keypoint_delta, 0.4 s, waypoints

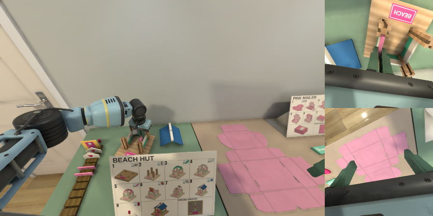R 489 329 124, 1 100 1, -100 1 10, 110. L -120 525 408, 0 100 0, -96 0 28, 5. Base. Head 5 38. Camera 662, 0 62 79, 100 0 0

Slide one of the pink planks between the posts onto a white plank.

R500500500 L500528502505500497496500499
